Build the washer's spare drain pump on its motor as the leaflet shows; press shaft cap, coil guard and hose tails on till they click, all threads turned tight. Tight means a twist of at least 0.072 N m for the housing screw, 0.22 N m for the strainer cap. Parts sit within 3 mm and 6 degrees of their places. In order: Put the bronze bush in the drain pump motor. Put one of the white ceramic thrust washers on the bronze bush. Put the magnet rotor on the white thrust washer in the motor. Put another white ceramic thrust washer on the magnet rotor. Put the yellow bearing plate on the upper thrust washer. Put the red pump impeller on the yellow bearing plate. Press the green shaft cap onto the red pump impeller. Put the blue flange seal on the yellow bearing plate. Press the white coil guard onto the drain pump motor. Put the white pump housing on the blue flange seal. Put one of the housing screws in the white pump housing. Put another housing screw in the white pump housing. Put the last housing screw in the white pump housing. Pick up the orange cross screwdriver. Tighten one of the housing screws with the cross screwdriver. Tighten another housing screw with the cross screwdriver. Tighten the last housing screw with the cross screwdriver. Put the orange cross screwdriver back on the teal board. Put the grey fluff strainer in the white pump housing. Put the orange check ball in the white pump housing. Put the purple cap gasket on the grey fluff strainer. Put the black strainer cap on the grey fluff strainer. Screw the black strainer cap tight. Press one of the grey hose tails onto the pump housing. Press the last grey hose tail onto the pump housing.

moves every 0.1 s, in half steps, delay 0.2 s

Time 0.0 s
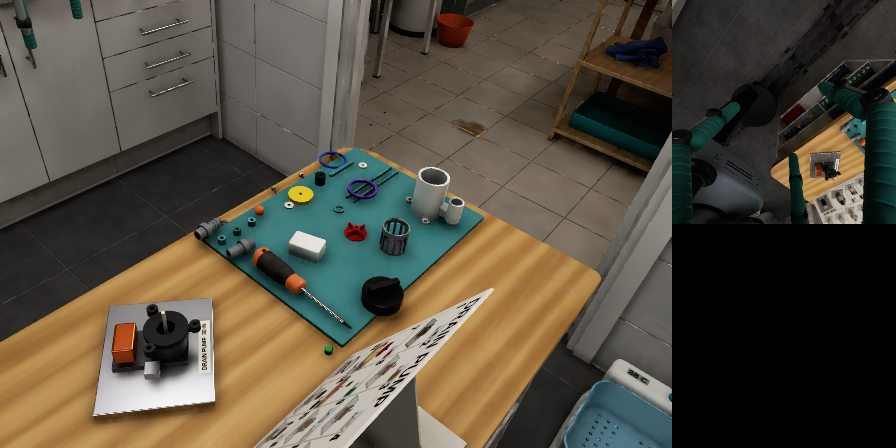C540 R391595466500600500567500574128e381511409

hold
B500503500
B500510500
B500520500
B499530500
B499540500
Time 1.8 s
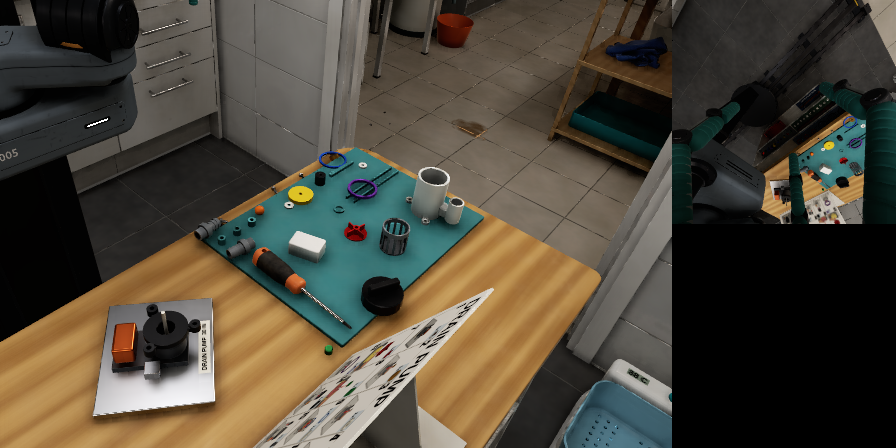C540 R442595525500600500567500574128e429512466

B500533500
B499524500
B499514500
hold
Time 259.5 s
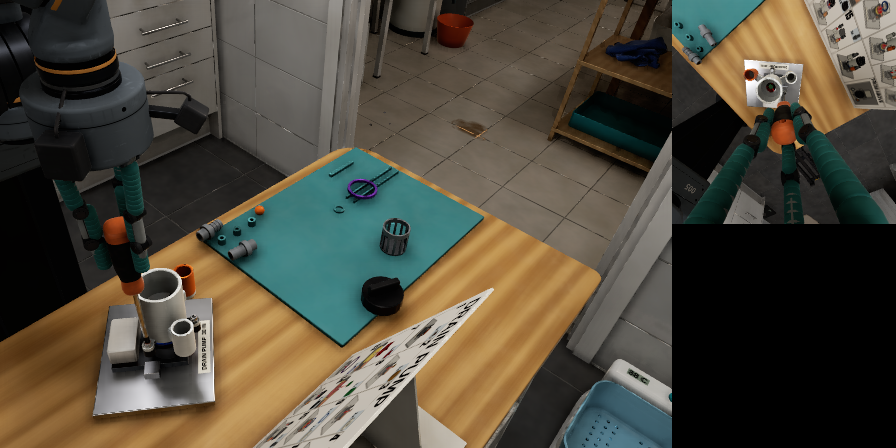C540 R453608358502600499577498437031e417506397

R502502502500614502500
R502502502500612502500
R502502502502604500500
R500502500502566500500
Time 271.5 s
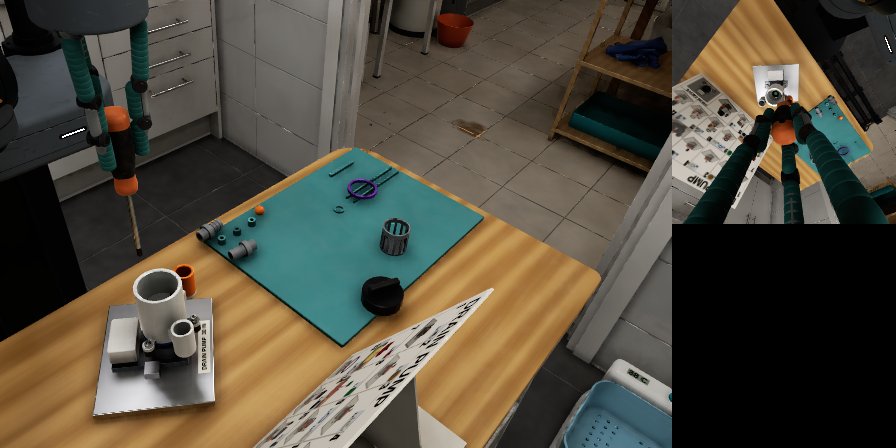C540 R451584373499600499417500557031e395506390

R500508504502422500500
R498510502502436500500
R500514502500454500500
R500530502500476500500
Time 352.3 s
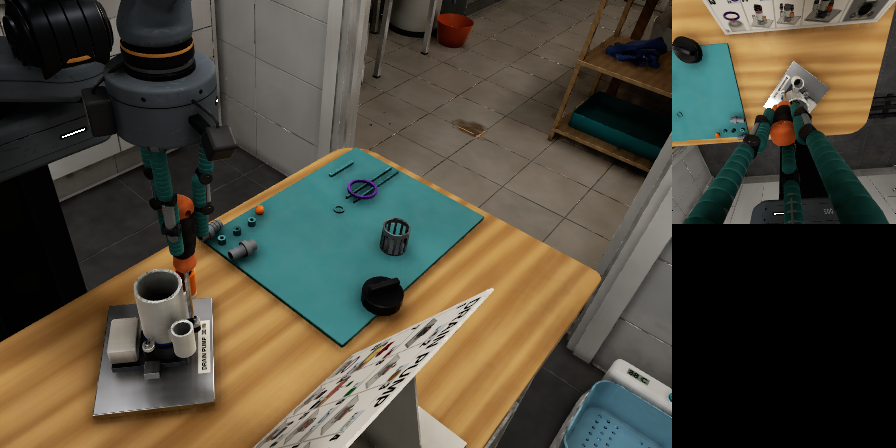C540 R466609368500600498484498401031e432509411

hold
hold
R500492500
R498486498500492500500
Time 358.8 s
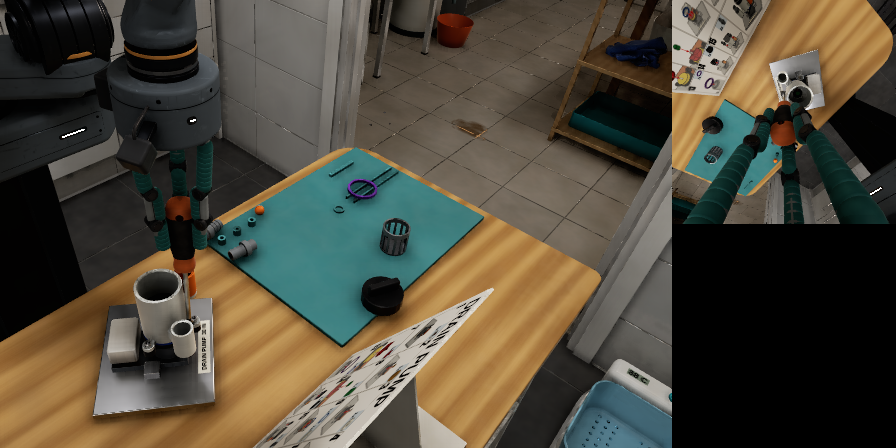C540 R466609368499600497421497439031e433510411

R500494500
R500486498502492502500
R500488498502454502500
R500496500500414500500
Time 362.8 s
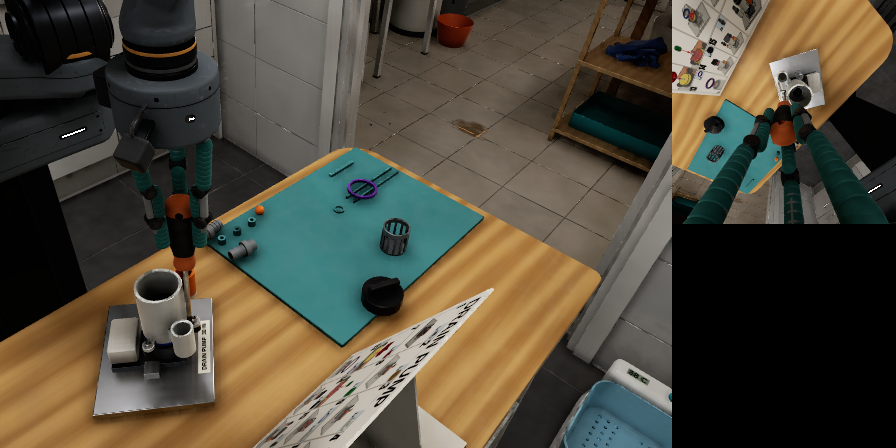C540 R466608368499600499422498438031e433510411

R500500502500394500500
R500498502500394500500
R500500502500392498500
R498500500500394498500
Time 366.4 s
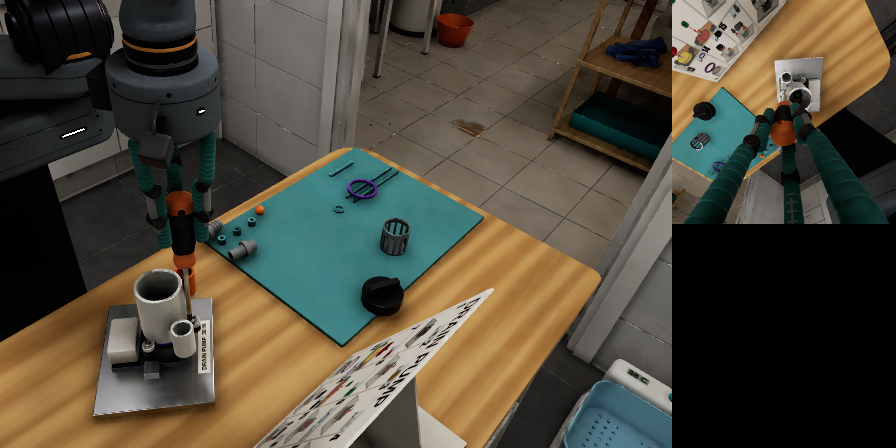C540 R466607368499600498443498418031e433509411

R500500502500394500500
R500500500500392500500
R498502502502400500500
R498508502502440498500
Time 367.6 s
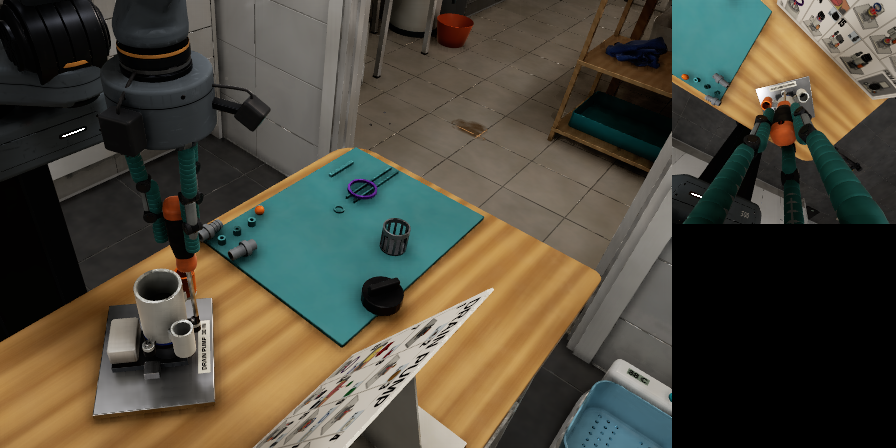C540 R466609369502600499564498423031e431508409

R502504500500554502500
R500504498500556502500
R498504498500556500500
R498504498500554500500
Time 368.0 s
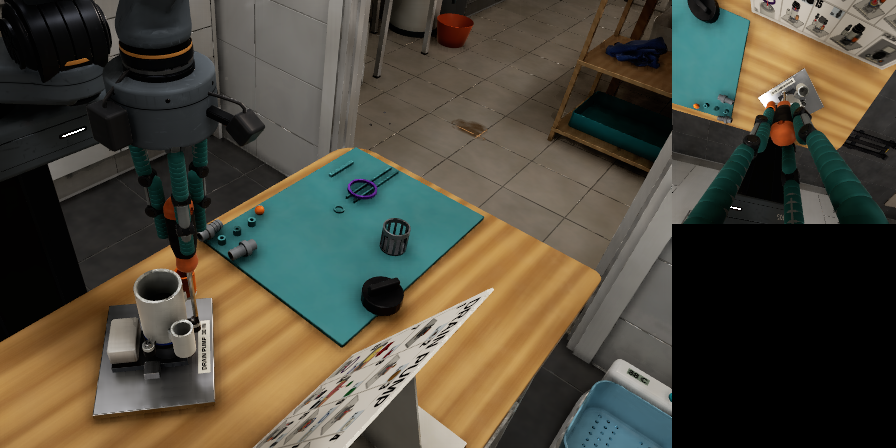C540 R467609368501600499532498405031e432508409

R500504498500554502500
R500504498500556504500
R500504498500556502500
R498504500500556502500
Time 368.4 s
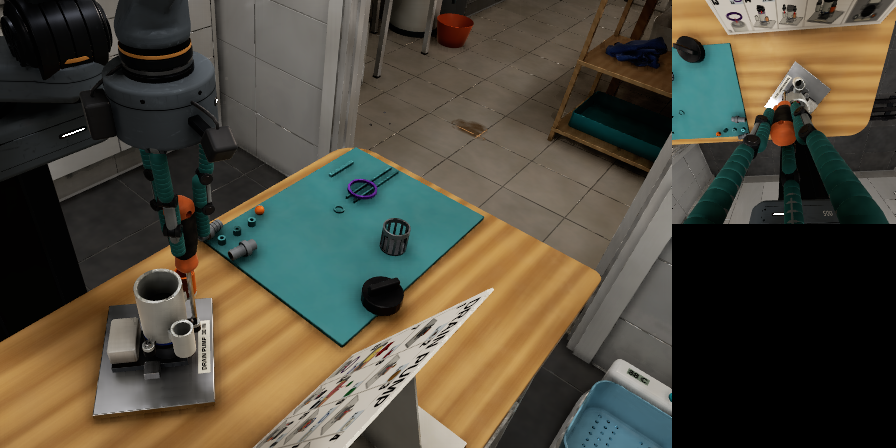C540 R467609368501600499491499400031e432509410

R498504500500554502500
R498504498500554502500
R498504498500556502500
R498504498500556502500
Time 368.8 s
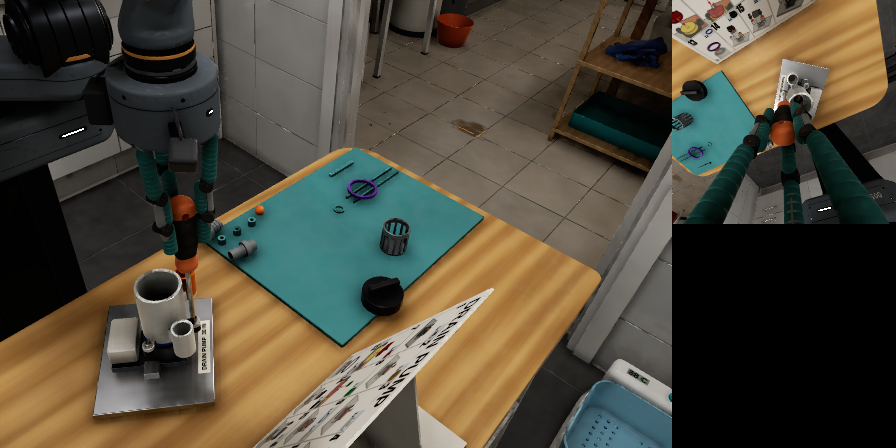C540 R467609368500600499452499412031e433509410

R498504500500552502500
R500504500500532502500
hold
hold
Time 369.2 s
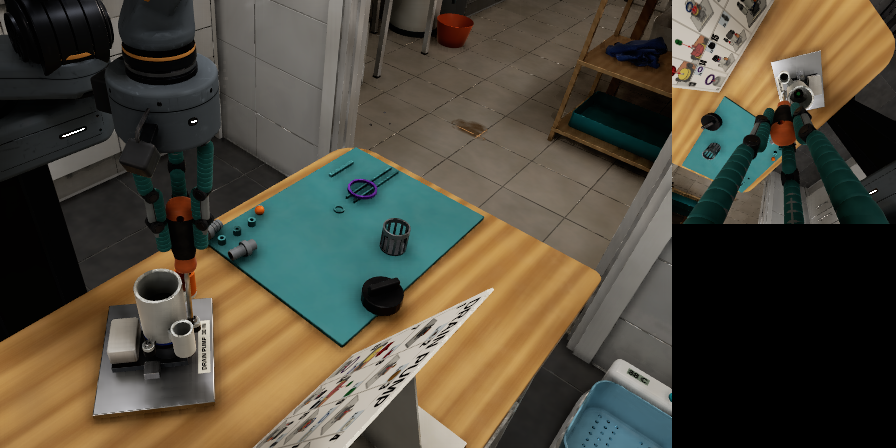C540 R466609368499600499422499438031e433510410

R498504500
hold
R498496500
R500488500500494502500
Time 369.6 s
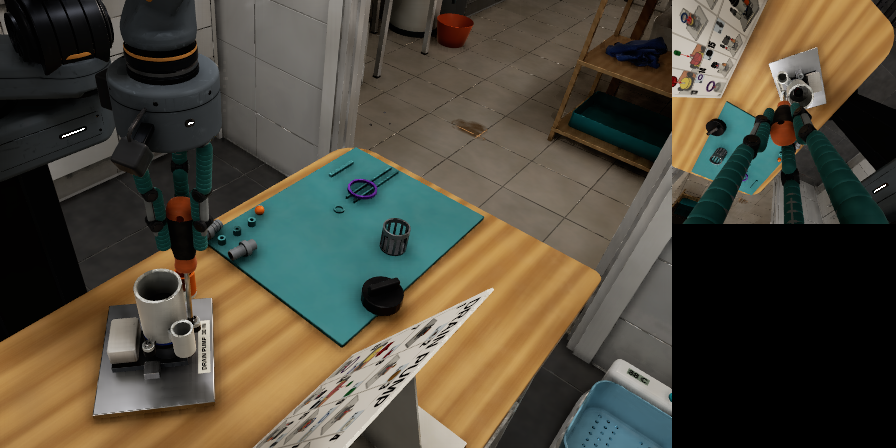C540 R467609368499600499419499442031e434510410

R502488500500456500500
R500496502500414500500
R500500502500398500500
R500500502500394500500
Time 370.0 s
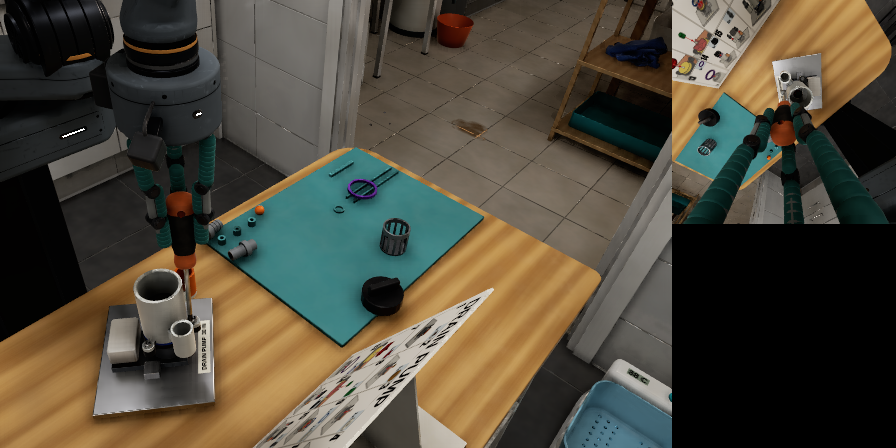C540 R467607368499600499435498424031e433509410

R500500502500392500500e496498504
R500498502500394498500
R498498502500394500500
R498502500500400500500
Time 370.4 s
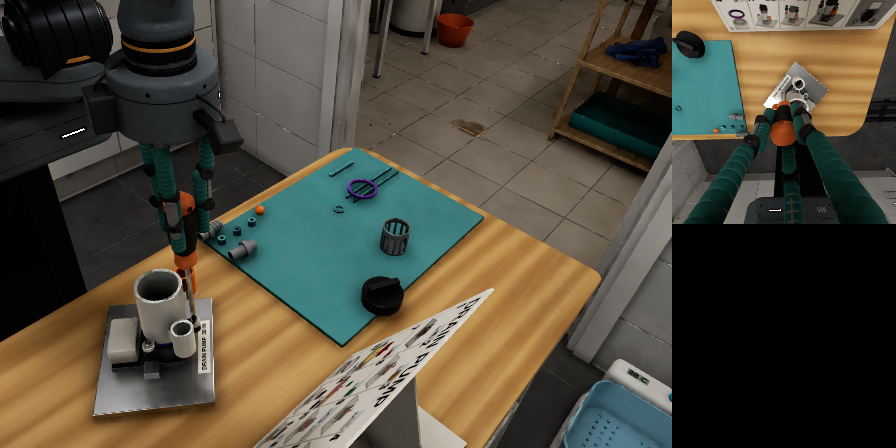C540 R467607368500600498511498401031e432508410

R498510500500438500500
R500514500
R500510502500498500500
hold
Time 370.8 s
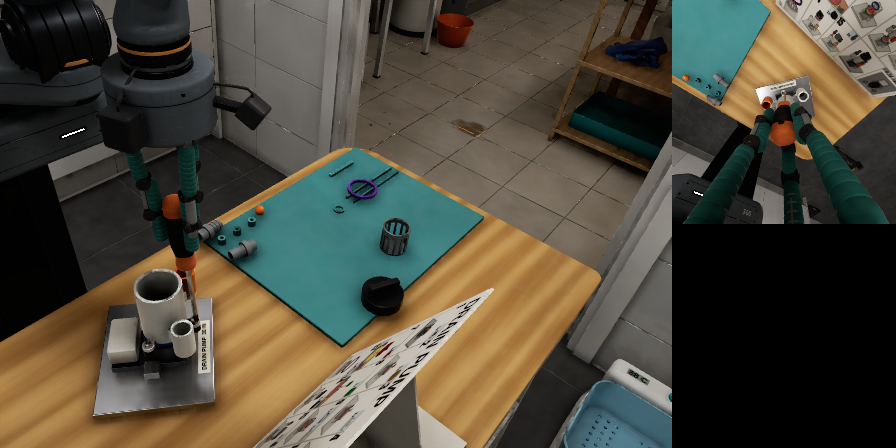C540 R466608368501600498563498423031e431508410

hold
R500504500502500500500
hold
hold
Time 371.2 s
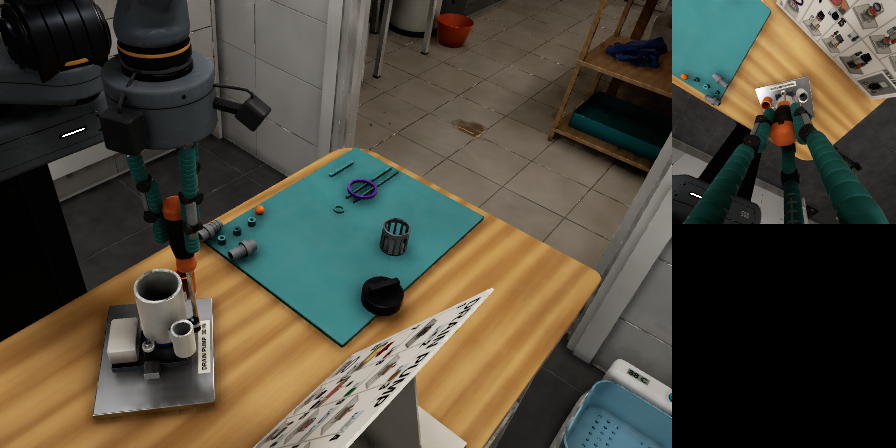C540 R466609368501600498564498423031e431508410

R502504502500524500500
R502504500500546500500
R502504500502554500500
R500504498502554500500
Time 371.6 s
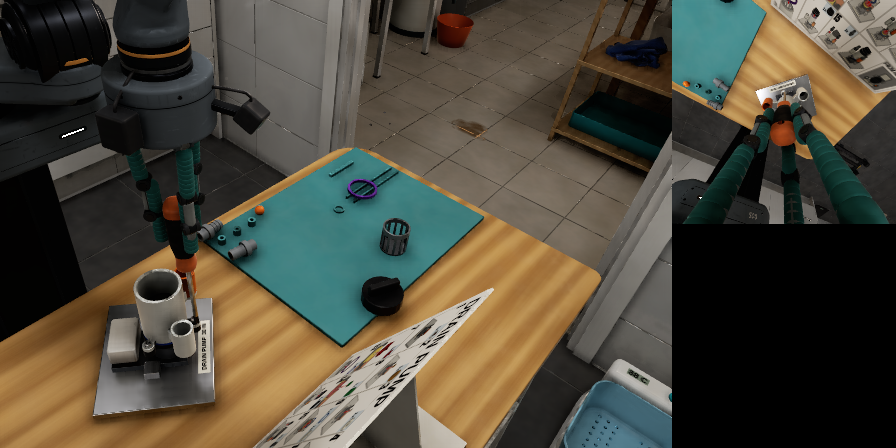C540 R466609369501600498554498416031e431508410

R500504498500554500500
R500504500500554502500
R500504498500556502500
R500504498500556502500
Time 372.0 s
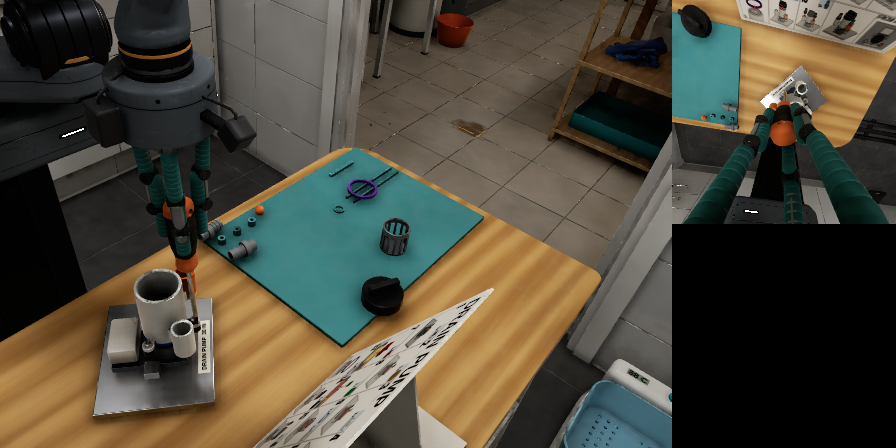C540 R467609368501600498517498401031e432508410

R498504498500554502500
R498504498500554502500
R498504498500556502500
R500504498500556502500
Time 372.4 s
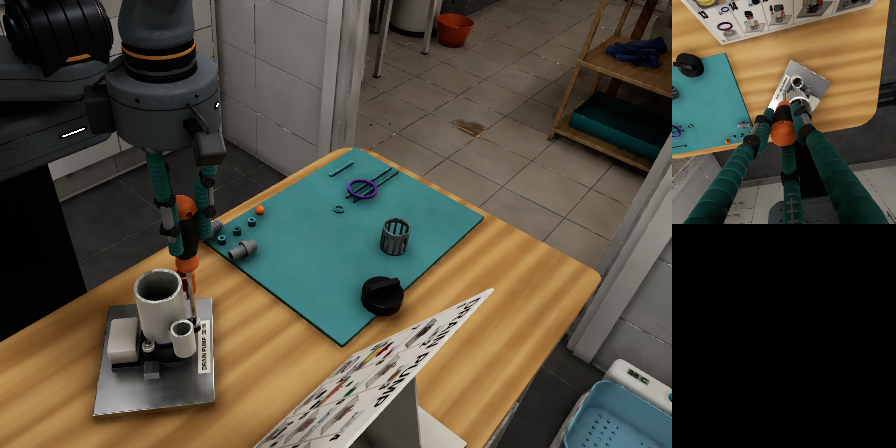C540 R467609368500600499477499403031e433509410

R500504498500556502500
R498504500500554502500
R498506500500554502500
R498506500500552502500
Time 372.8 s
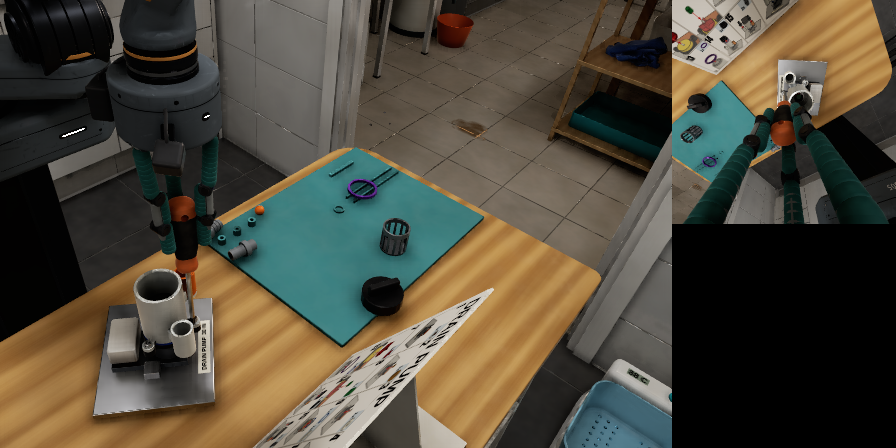C540 R467609368500600499439499420031e434509410

R498506500500532502500
R498506500500512502500
hold
hold
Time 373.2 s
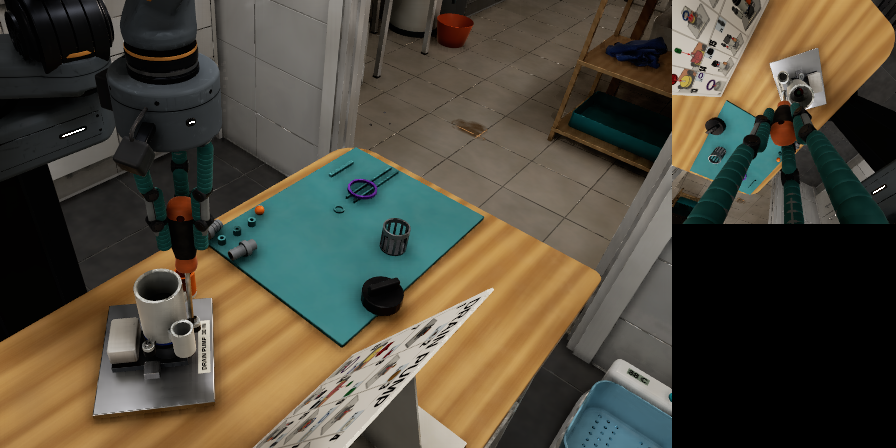C540 R467609368499600498420499441031e434510410

R498504498500494502500
R500502498500488502500
R500494500
R500486500
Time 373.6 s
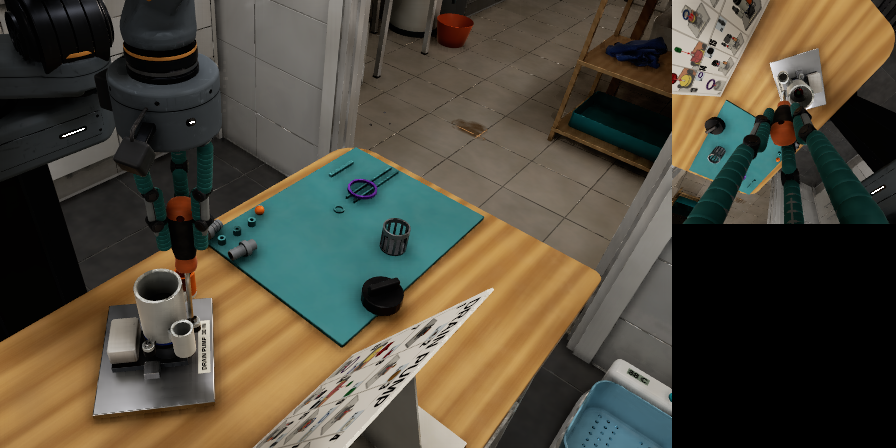C540 R467609368499600499421499439031e434510410

R500486500500500500500
hold
hold
hold
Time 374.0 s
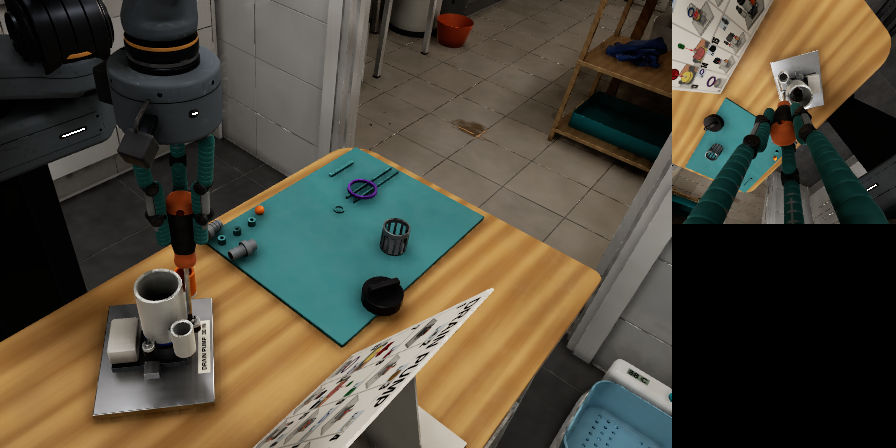C540 R467606368499600498423498437031e433509411

R500480500
R500458500
R500438500
R500428500500498500500
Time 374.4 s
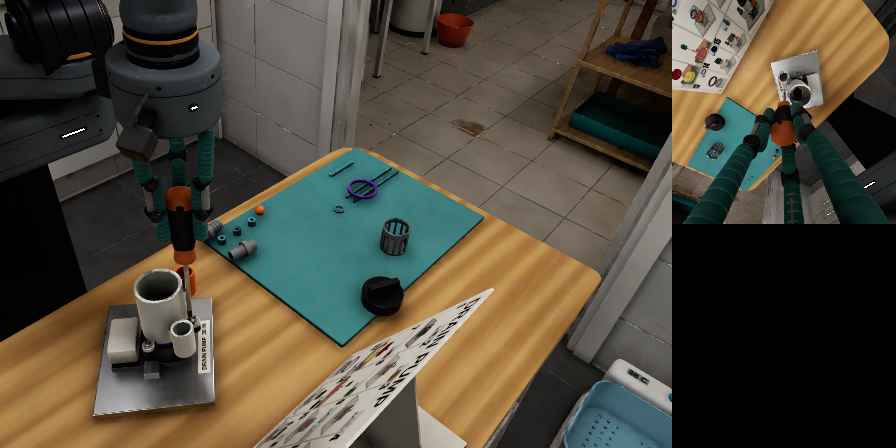C540 R467604368499600499422498437031e433509411

R500428500
R500438500502494500500
R500464500502470502500
R500488500502446502500
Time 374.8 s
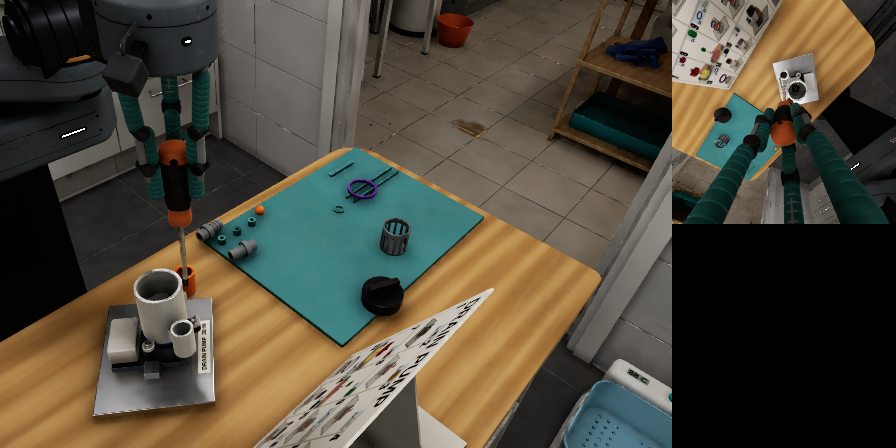C540 R467588368499600498423498436031e430508414

R500498500502426500500
R500498500502414500500
R500498500500408500500
R500498500500406500500
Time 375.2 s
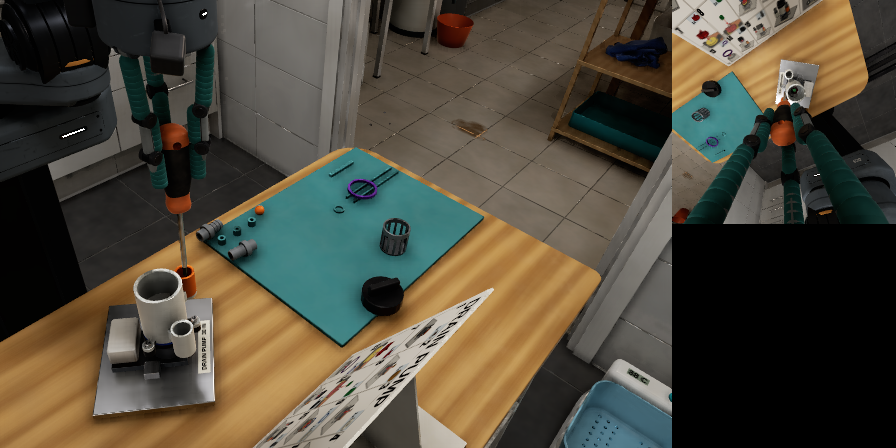C540 R467585368499600499459499409031e429507413

R502500500502408500500
R502500500502406500500
R500502500502406500500e498500496
R500502502502406498500
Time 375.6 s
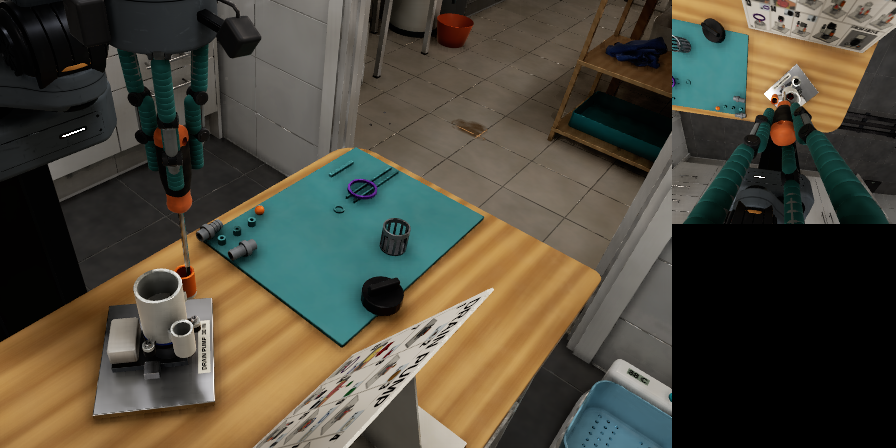C540 R467585368499600499529499404031e427507411

R502500502502406498500
R500500500502406500500
R500502500502406500500
R500502500502406498500
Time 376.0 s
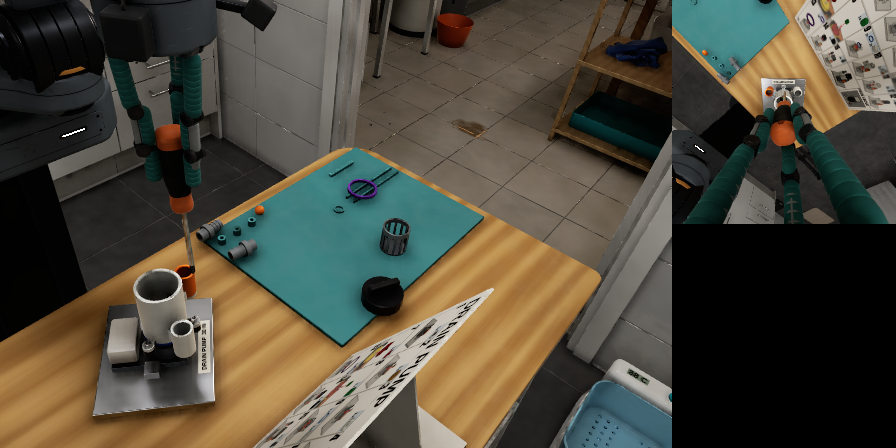C540 R467585368500600500585500448031e426506410

R500502502502406498500
R500502500500406498500
R500502500500406498500
R500502500502406498500
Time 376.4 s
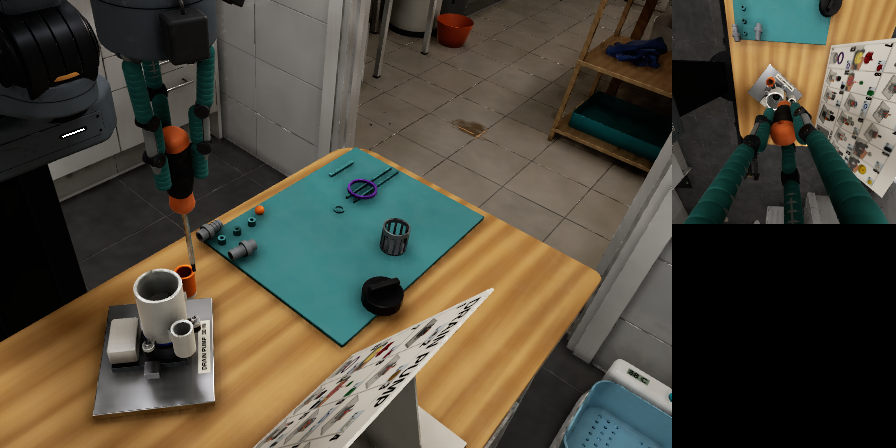C540 R467586368500600501598500517031e424506407

R500502500502408498500
R500500500500412498500
R500500500500426498500
R500506500500444498500e500500496
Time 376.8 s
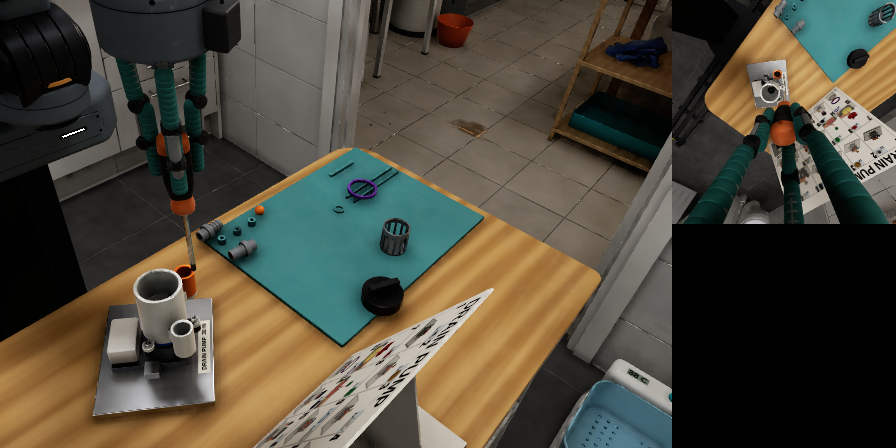C540 R467586368500600502563498577031e422506404

R500528500500468500500
R500550502
R500560500
R500558500
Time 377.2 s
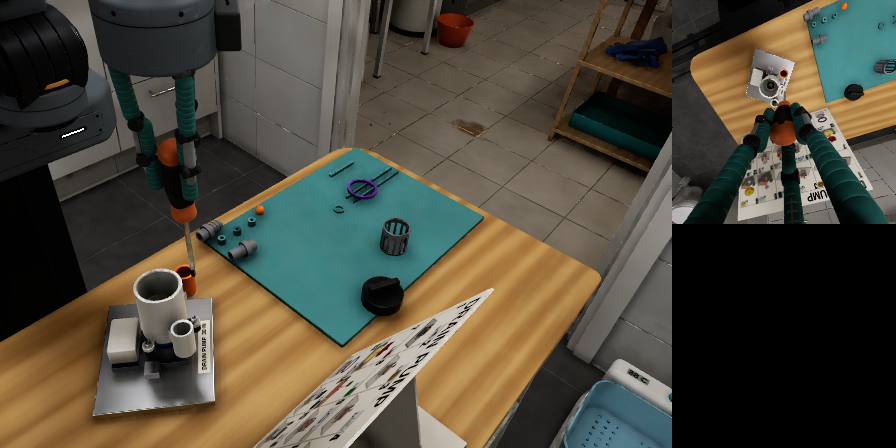C540 R467591368500600502532498595031e422506403

R500546500
R500532500
R500516500
R500506500
